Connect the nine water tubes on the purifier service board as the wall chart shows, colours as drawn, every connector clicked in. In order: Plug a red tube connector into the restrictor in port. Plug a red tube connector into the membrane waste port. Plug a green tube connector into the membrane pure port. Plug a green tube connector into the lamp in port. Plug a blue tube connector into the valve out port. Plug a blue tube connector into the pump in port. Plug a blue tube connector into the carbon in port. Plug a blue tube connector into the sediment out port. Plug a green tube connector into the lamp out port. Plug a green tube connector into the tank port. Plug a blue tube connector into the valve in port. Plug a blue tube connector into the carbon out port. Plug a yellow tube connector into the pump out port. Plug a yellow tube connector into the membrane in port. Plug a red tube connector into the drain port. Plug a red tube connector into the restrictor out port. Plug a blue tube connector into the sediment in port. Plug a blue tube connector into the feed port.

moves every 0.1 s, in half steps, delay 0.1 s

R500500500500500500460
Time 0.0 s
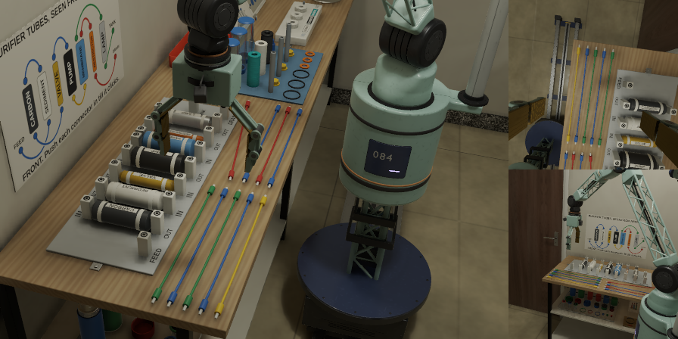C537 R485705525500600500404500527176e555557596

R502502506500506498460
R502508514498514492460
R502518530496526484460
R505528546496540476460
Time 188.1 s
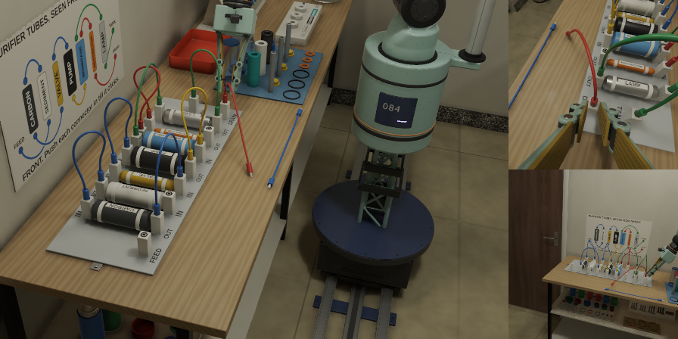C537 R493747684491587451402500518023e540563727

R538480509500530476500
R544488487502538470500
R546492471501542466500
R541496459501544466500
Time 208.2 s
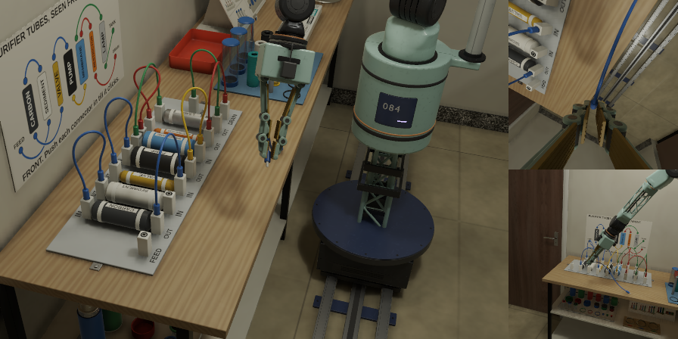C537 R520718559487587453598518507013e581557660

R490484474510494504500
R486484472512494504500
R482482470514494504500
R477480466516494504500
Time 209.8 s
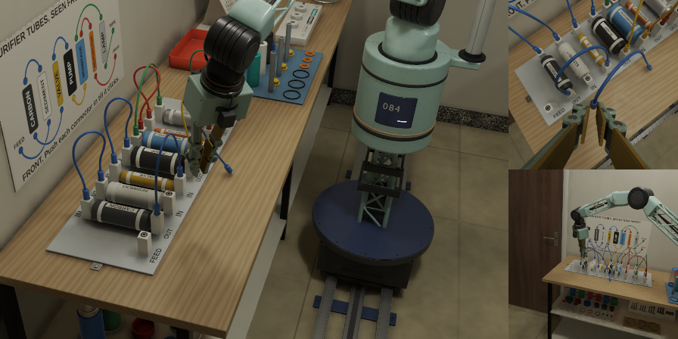C537 R478724547479596519585508552013e562601623

R441572537536484513500
R453566535526488510500
R464558529516492508500
R476542520
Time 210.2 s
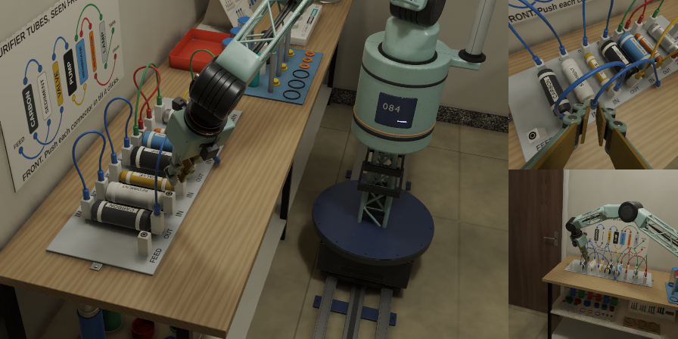C537 R465738554471588537579500561013e555621613

R488528512
R496516508500498500500
hold
hold
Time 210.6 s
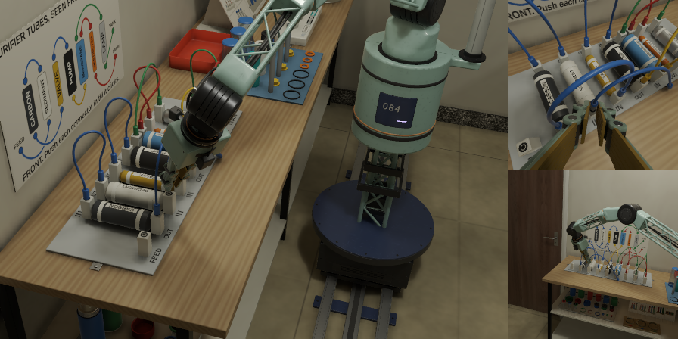C537 R462743557469587538578500562013e553625613

hold
hold
hold
R500508500
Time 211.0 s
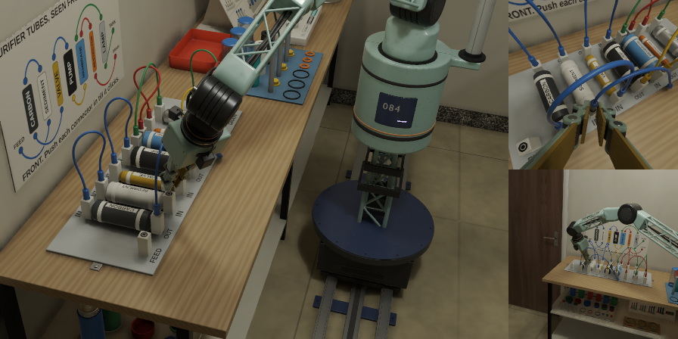C537 R462743557469587538578500562013e553624613

R500514500502500500500
R500518500
R500516498
R500514500
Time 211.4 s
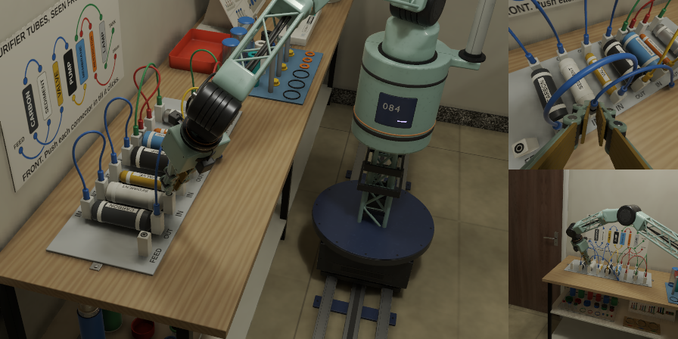C537 R463746557469587539578500562013e553627612

R500516500
R500518500
R500522500
R500522500
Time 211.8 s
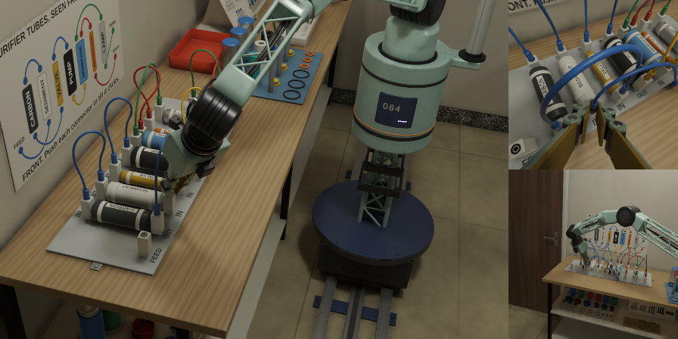C537 R462749557469587539578500562013e553628611

R500524500
R500522500
R500516500
R500508500
